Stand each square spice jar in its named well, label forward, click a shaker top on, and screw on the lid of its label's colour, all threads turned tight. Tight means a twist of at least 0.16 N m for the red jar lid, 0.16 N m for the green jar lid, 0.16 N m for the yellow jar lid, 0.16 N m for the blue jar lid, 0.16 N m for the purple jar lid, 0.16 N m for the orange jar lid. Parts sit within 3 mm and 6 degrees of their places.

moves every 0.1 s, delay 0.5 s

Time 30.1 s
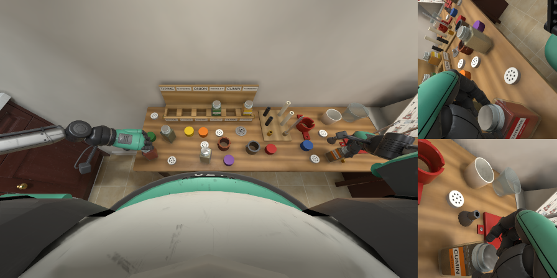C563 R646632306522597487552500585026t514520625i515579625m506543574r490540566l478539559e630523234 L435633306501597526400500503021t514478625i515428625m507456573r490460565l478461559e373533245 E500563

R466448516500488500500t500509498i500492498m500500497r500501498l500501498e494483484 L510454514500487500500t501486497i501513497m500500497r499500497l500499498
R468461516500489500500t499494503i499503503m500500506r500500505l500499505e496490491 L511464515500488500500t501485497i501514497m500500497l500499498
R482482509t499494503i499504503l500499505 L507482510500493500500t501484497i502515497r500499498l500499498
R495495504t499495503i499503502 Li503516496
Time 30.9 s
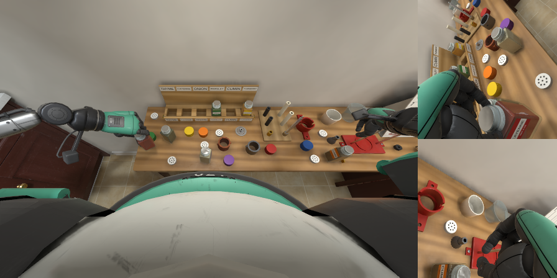C563 R633604312525596491538499592000t516537621i516560623m507543568r490541561l479540555e627511224 L438611311497597526401500487021t515479624i514430625m507456566r490459559l478459554e373530235 E500563

R500489500t499479502i498519502m500500501r500500501l500500501 L505479513500496500500t502478494i503522493m500499499r500499499
R504492498t500481501i499518501 L512475530500490500500
R509502496500502500500 L519480548500482500500t502476493i502524492l500500499
R516517492500504500500 L525490561501475500500t502475493i502525492m500500499
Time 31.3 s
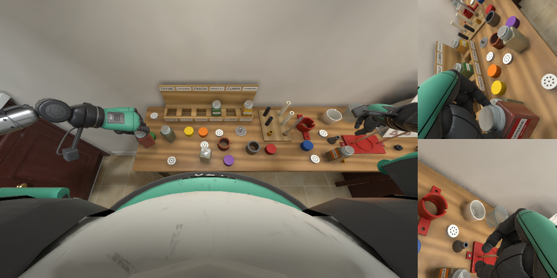C564 R632603313524597491537500593001t515536623i516559624m507543574r490541566l478539559e627511223 L439610311496597526401500485020t515478624i515430626m507456565r490458558l478459553e372530235 E500563

R521529490500507500500 L529498566501471500500t503474492i503526491r500499499
R524536488500509500500 L533506565501469500500
R523538488500510500500 L537512561502468500500e534507572
R520533489500508500500 L541521553502469500500t502475493m500500499l500499499e542516567
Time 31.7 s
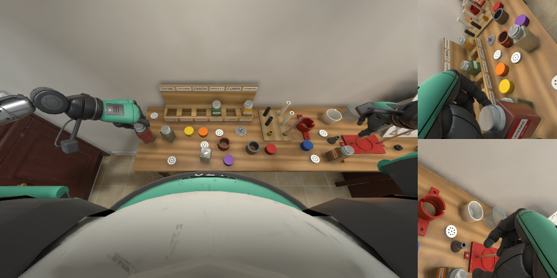C563 R633600312524597491537500593027t515518624i515576625m506543574r490540566l478539559e626509222 L442603319494597525403500476021t515478624i516430626m507455564r490458557l478459553e373530244 E500563

R515525491500505500500 L545529544502472500500e549524560
R509514495500503500500 L541534529502477499500e546528545
R504506498 L531534516502484500500
L517524506502491500500
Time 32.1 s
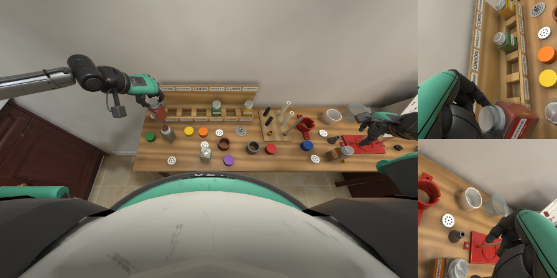C564 R640610308523597489545500589033t515514624i515580626m506543574r490540566l478539559e627512224 L451603341485597520417499445020t515478624i514430625m507455564r490457557l478459552e378531265 E500563

L507511501
hold
R499499499
hold
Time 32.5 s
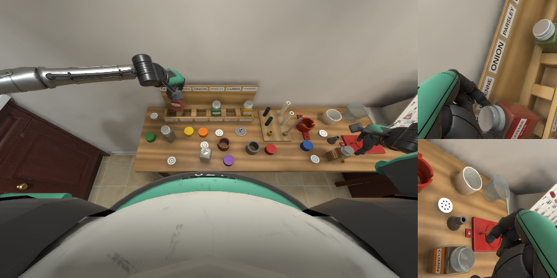C564 R646622305522597486552500585033t515514624i515580626m506543574r490540566l478539559e628517228 L469616360479597513446500416020t514478624i514430625m507455563r490457556l478458551e399541291 E500563

hold
hold
R501500500 L499500499
hold
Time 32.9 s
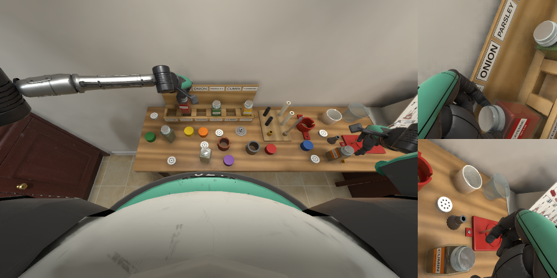C564 R646621305522597486552500585033t515514624i515580626m506543574r490540566l478539559e628517228 L473620361478597513451501413020t514478624i514430625m507455563r490457556l478458551e402544293 E500563

hold
hold
R499511502500507500500 L500501501500494501500
R498522503500513500500 L500503502500489501500
R498529503500511500500 L500504502499490501500
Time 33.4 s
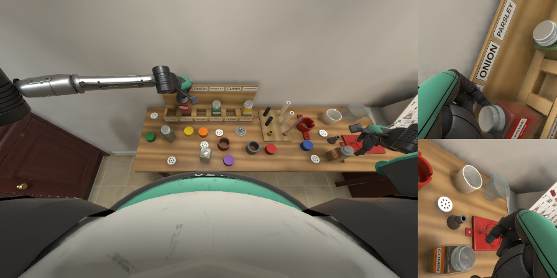C564 R646621305522597486552500585033t515514624i515580626m506543574r490540566l478539559e628517228 L473620361478597513450501413020t514478624i514430625m507455563r490457556l478458551e402544293 E500563

R500526502 L500504501
R500516500 L500506500
R499505499 L500509499
L500512499
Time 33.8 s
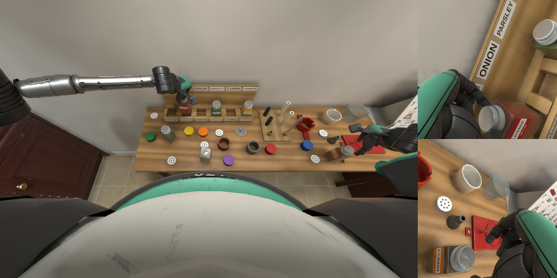C563 R646624305521597485558500582033t515514624i515580626m506543574r490540566l478539559e629520231 L472621361476596512455500411020t514478624i514430625m507455563r490457556l478458551e403545294 E500563

L501515500
L501517500
L501516500
Rt501500500 L501510500e503502501
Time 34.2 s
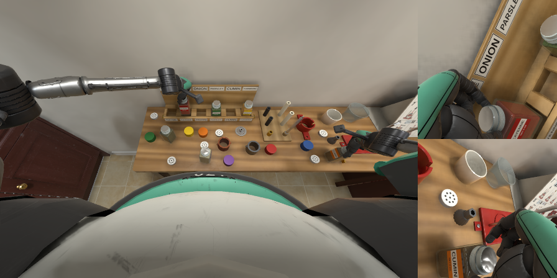C564 R646633306520597484563500578033t515513624i515580626m506543574r490540566l478539559e630525235 L472624361475596510461499408020t514478624i514430625m507455563r490457556l478458551e405547294 E500563

hold
Ri501499500
hold
Rt501503500 L499500500t501481495i503520494
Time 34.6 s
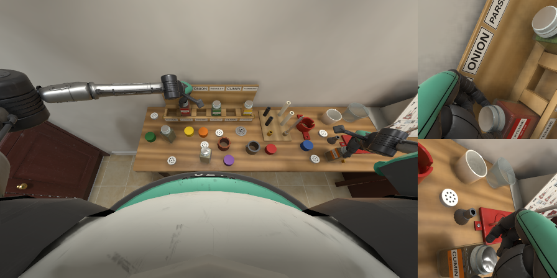C564 R646633306520597484563500578033t514514624i515580626m506543574r490540566l478539559e630525235 L472629361475596510461499408020t514478624i514430625m507455563r490457556l478458551e406549294 E500563

Rt501508500i500500499 Lt500494499i501507499
Rt501512500 Lt500501500i500499500
Lt500501500
Rt501503499i500495500 Lt500502500i500498500
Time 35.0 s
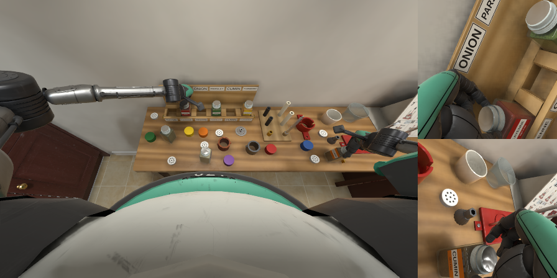C564 R646633306520597484563500578033t515514624i515580626m506543574r490540566l478539559e630525235 L473632361475596510461499408020t514478624i514430625m507455563r490457556l478458551e407550295 E500563

Rt502514497i502482499m500500498r500500498l501500498 Lt500502500i500498500
Rt503524493i503472495m500500497r500500497 Lt500505500i500494500m500500502r500501501l500501501
Rt503529491i503470492m500500497l501501497 L501500500t501506500i501491500m500501506r500501502l500500503
Rm500500497r500500497 Li501494500r500501503l500501504
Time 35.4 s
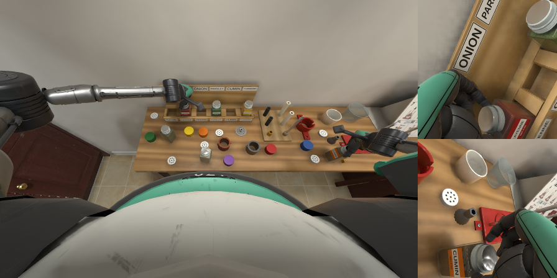C563 R646633306520597484563500578028t514520625i515582625m506543574r490540566l478539559e630525235 L473632361475596510461499408023t514480624i514428626m507455563r490457556l478458551e407550295 E500563

Ri504471492m500500497r500500497l501500498 Lm500500506r500502507l501502506
R500499500m500500497l500500498 L500498500m500500506
R499486501m500500497r500500497l500500498 L500489500500501500500l501501502
R496470503500499500500 L499478499500503500500r500500502l500500502
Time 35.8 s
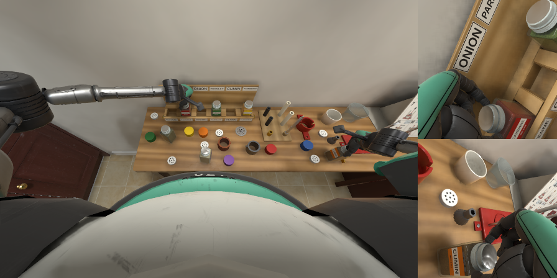C564 R646632306520597484563500578026t515520624i515578625m506543571r490540563l479539557e630525235 L473632361475596510461499408030t514484624i514422626m507456565r490457557l478459552e407550294 E500563

R489453507500496500500m500500497r500501497l500501498 L496469494500515500500r500500502
R479445510500492500500 L492468487500528500500e470473485
R469444515500488500500m500500497l500501498 L488475481500536500500e467470480
R462449518500486500500m500501498r499501498 L487484477499538500500m500500501l501501501
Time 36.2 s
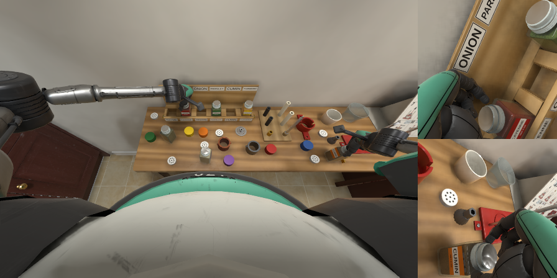C564 R646632306520597484563500578026t516520624i515578625m506544568r491540561l479540555e630525235 L473631361475596510460499408034t515487624i515420626m507456572r490459564l478460558e407550294 E500563

R460459520500485500500 L488492478499536500500
R462467520500486500500 L489496480499534500500e486471489
R463473519500487501500 L490499482499531500500t500499500e493475494
R464477518500487501500m500501499r500502499l500501499e502507505 L490499485499528500500e493489492
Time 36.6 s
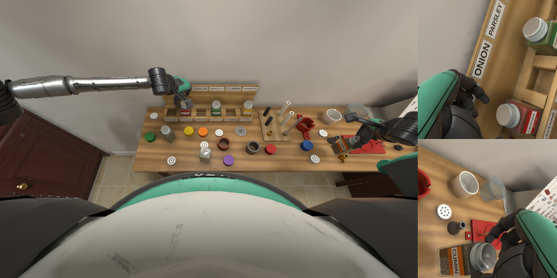C564 R640614309521597485557500582026t516520624i516578625m506544565r491541558l479541553e628517228 L471620358478596516438500421034t515487624i515420626m507456574r490460566l478460559e399543291 E500563

R464479518500487500500 L491500486499526499500e491508488
R460482519500485500500 L489504483498529499500e491520487
R453479523500482500500 L488503481499534500500e493517489
R447480526500480500500 L487504479499538500500
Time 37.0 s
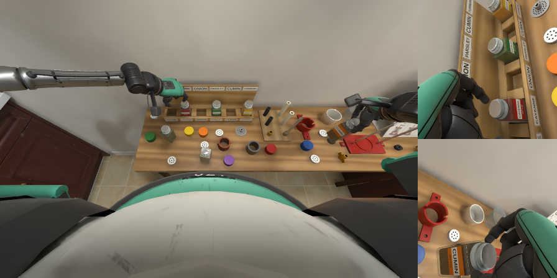C564 R622596318524597490537500593026t516520624i516578625m506545563r490542556l478541552e628514226 L466616349490596525407499464034t515487624i515420626m507456574r490460566l479461560e390529284 E500563

R444483528500479501500 L487505479499539499500
R443487528500478501500 L486507477499540499500
R443490529501478500500 L485508476499540500500
R442494528501478500500 L485509476499536501500e505503506
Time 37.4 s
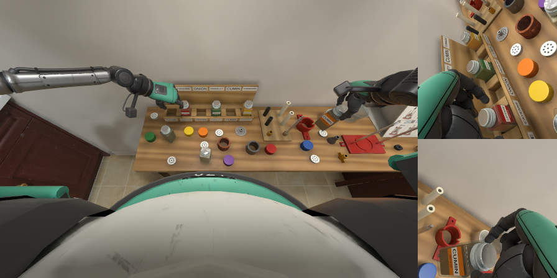C564 R606588326526596495517500599027t516520624i516578625m506545562r490543555l478542551e629519231 L462617343500596526400499504033t515486624i515420626m507456574r490460566l479461560e386534279 E500563

R443498528501479501500 L486510478499529501500e504501505
R442503528500479501500 L489508483500519501500
R443508528500479500500 L495504491500509501500
R444514527501480500500e475524543
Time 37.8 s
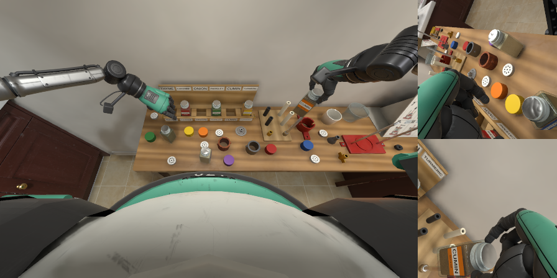C564 R583582337526597503487500599027t516520624i516578625m506545562r490543555l478542551e629530247 L457619333515596522417500555033t515486624i515420626m507456574r490460566l479461560e386538278 E500563

R447521526501481501500e473521538
R451530524501482501500e472520533
R456539522501483501500
R463548518501485501500
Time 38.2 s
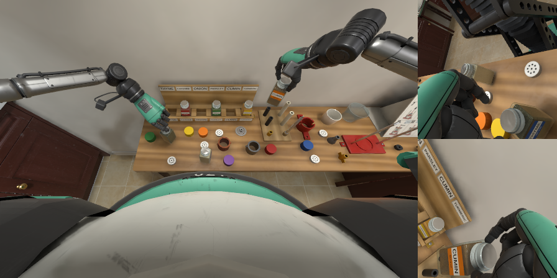C564 R559584349524597510458501591027t516520624i516578625m506545562r490543555l478542551e622542266 L453622326520596517436500577033t515486624i515420626m507456574r490460566l479461560e387539279 E500563

R472555513500486501500
R483554508500489500500 L500500500
R492546504501492500500
R498531501501495501500
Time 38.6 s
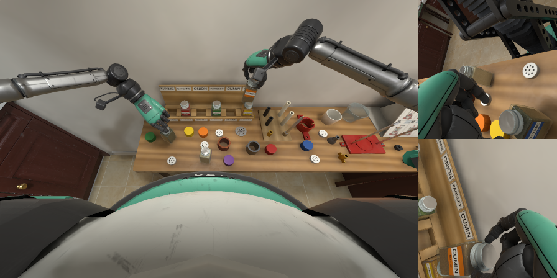C564 R539595360520597516436501577027t516520624i516578625m506545562r490543555l478542551e611551280 L453622326520597517436500577033t515486624i515420626m507456574r490460566l479461560e387539279 E500563

R501516498
hold
R501500499
hold
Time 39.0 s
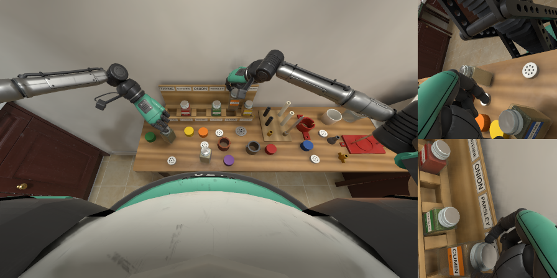C564 R530616364518597519424501566027t516520624i516578625m506545562r490543555l478542551e603559284 L453623326520597517436500577033t515486624i515420626m507456574r490460566l479461560e388539279 E500563

R501500500 L500506501500504500500
R502501500500502500500 L500517502500509500500
R503502501 L500525503500510500500
R501502501 L500527502500506500500
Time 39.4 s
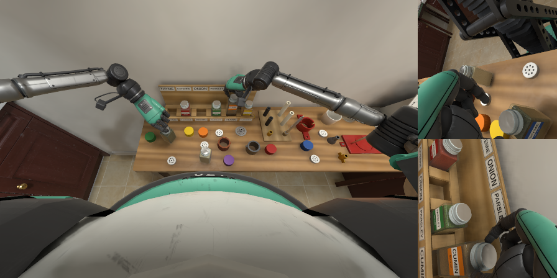C564 R530620364516597520423500564027t516520624i516578625m506545562r490543555l478542551e602561283 L453623326520597517436500577033t515486624i515420626m507456574r490460566l479461560e387539279 E500563

R500503500 L500521501
R499507499 L499511500
R500511499 L500502499500500500500
R500513499 L500499499
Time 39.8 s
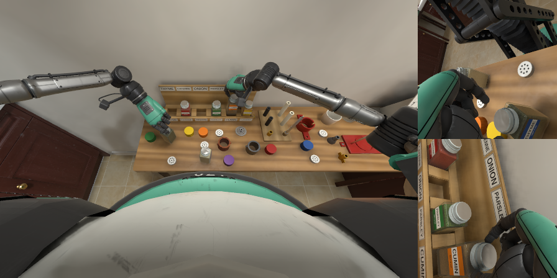C564 R530620364517597519424500565027t516520624i516578625m506545562r490543555l478542551e603561283 L453627327521597515442500582033t515486624i515420626m507456574r490460566l479461560e389540281 E500563

R501515499
R500517500
R500514500
hold
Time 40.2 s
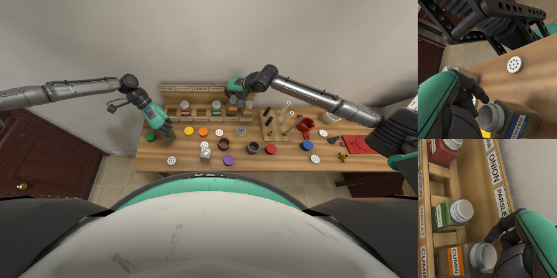C564 R530624364517597519424500565027t516520624i516578625m506545562r490543555l478542551e602562283 L453634327522597514445500584033t515486624i515420626m507456574r490460566l479461560e393545284 E500563

hold
hold
L500500500
R500501500t502526492i503473493m500499501r500500501l500499501 Lt500495500i500506500
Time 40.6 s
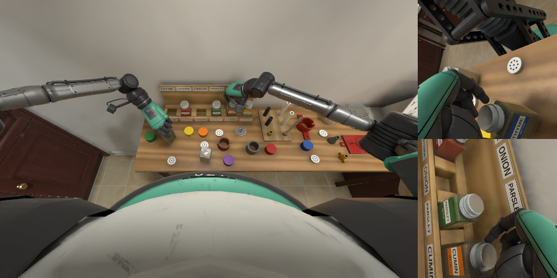C564 R531630364517597519424500565027t516520624i516578625m506545562r490543555l478542551e601564282 L453634327522597514445500584033t515486624i515420626m507456574r490460566l479461560e393545284 E500563

Rt501514497i501484497m500499505r500498504l501498503 Lt500489500i500511500
Rt500499500i500497500m500500507r500498508l501498506 Lt500488500i500512500
Rt499494500i499502500m500499510r500498508l501498507 Lt500489500i500498500
Rt499494500 Lt501492498i501510498m500500499r500500499l500500499
Rt499494500i499504500r500499503 Lt502492498i502511497m500500497r500500497l500500498
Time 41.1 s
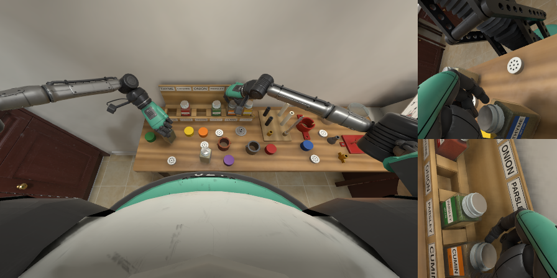C564 R530630364517597520424500565027t516520624i516578625m506545562r490543555l478542551e600565282 L453634327522597514445500584033t515486624i515420626m507456574r490460566l479461560e393545284 E500563

Rt500495500l500500502 Lt503491498i502516497l500500497
Rt500497500i500503500r500500501l500500501 Lt503489498i502515497m500500497r500500497
R500495499t500501500 L499494501500496500500t502487498i501515497m500500497r500500497l501499498
R499487499 L499481502500489500500t502485497i501516497m500500497l501499498e490488493
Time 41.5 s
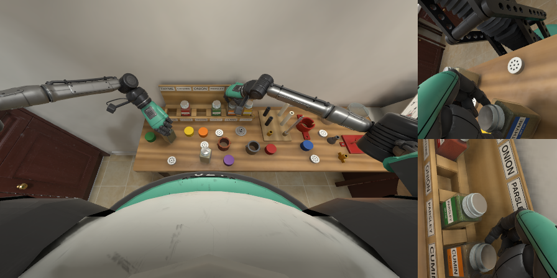C564 R530630364517597520424500565030t515516624i515578625m506544573r490541564l479539558e600565282 L453634327522597514445500584021t513477625i515426626m507456574r490460566l479461560e393545284 E500563

R493482490500498500500 L500470507500478500500t502484496i502516496m500500497r500499498
R485484474500493500500i500499500 L501467512500465500500t502482496i503517496m500500497r500499498l500499498
R479489458500486500500e512493493 L501473516500456500500t502481496i503518495
R474493448500478500500 L501480520501452500500t501481495i502519494r499499498l500499498
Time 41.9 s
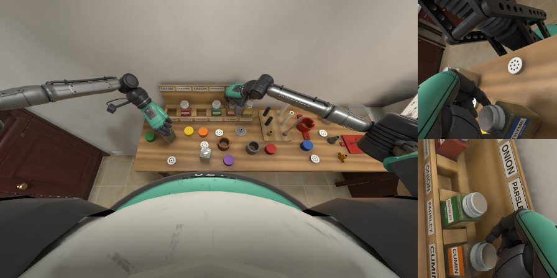C563 R530630364517597520424500565035t515512624i515580625m506544574r490540566l479539560e600565282 L453633327522597514445500583021t514479624i515429625m507456571r490460563l479461557e393545284 E500563

R473495446500473500500 L501487523501453499500t501479495i502520494m500499499e489488485
R473496448500470500500 L501493524501456499500i503521494m500499499
R475497452499471501500 L501496523501459500500t502477494i504522493m500499498r500499499l500500499
R478497458499474501500 L501498521501464500500t503476494i504523493
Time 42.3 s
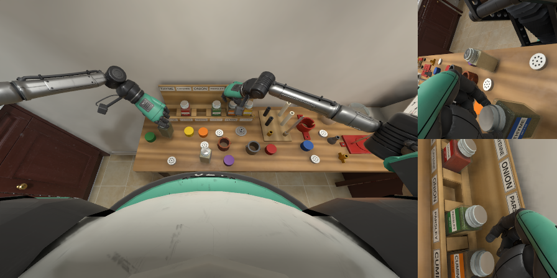C564 R525624355515597521418500558034t515514624i515581625m506544574r490540566l479539560e604562280 L453622332513597522414500551020t515478624i515430626m507456567r491459560l479460554e385538276 E500563

R480497462499477501500 L502499519501468500500t503475493i503525492r500499498l500500499
R481498464500478500500 L502500518501469500500t503474493i503526492m500500499l500499499e504504506
R480498462500478500500 L502501520501467500500t504473492i504526491l500499499e505517505
R479498459500479500500 L500502523501465500500e507527505
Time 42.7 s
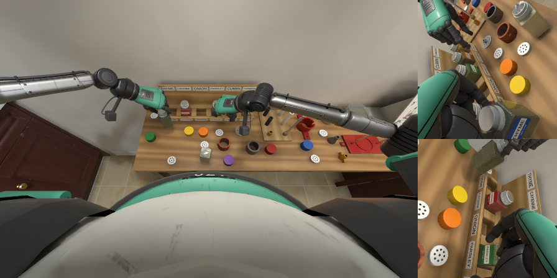C564 R514623334506596526403500522033t515514624i515580625m506544574r490540566l479539560e608560278 L453618341497597525400499491021t514478624i515430626m507455565r490458558l479459553e382534272 E500563

R479498459499481500500 L500503527502463500500e512527511
R481498464499485500500 L499505530502464500500
R486499474499491500500 L500505526501471500500
R493500486500496501500 L500503515501484501500
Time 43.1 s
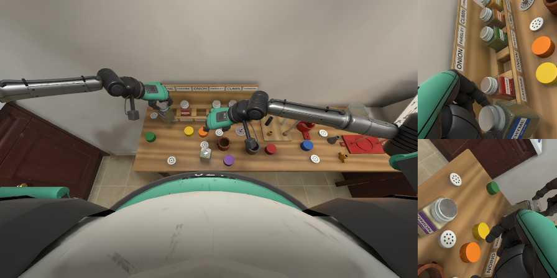C564 R507622321499596527400500495033t515514624i515580625m506544574r490540566l479539560e607559279 L453618348488597522411500454021t514478624i514430626m507455564r490457557l478458552e383533274 E500563

R498500496
hold
hold
hold
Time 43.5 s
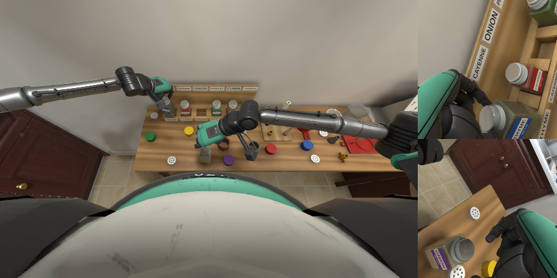C564 R499621305493597525404501471033t515514624i515580625m506544574r490540566l479539560e605561281 L453620358480597514443500418020t515478624i516430626m507455564r490457557l478458552e388542278 E500563

R499512500499499500500 L500500501500499500500
R498524500 L500501502500497501500
R499529500500499500500 L501502503501495501500
R500525500 L501502502501495501500
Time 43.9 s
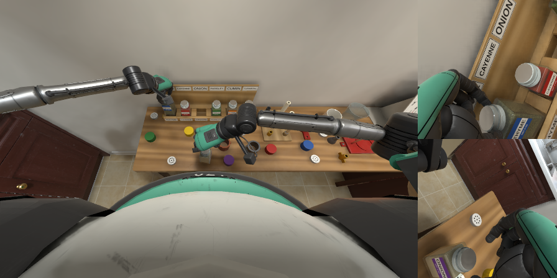C564 R498621303492596525405500469033t515514624i515580625m506544574r490540566l479539560e604562281 L453621360478597513451500413020t515478624i516430626m507455564r490457557l478458552e390545281 E500563

R500516499 L501501502501495501500
L500500501500496501500
L501500500500498500500
L500500500
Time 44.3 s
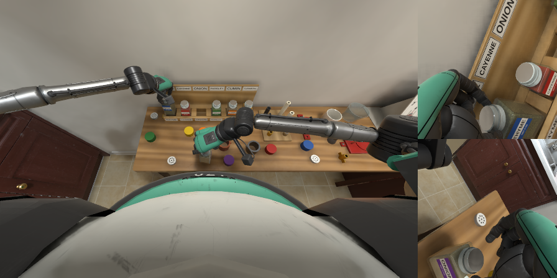C564 R497629304492597524405500468033t515514624i515580625m506544574r490540566l479539560e602564281 L453621361476596513454500411020t515478624i516430626m507455564r490457557l478458552e391545282 E500563

L500503500
Rt501500500 L500507500
L501509499
L500509499
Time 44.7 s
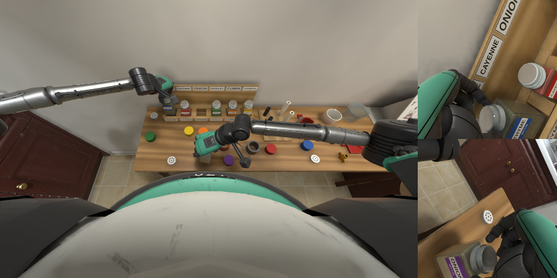C564 R497633303491597524405500468033t515514624i515580625m506544574r490540566l479539560e601566280 L453622361475596512459500409020t515478624i516430626m507455564r490457557l478458552e392547283 E500563

L500505500
hold
hold
hold
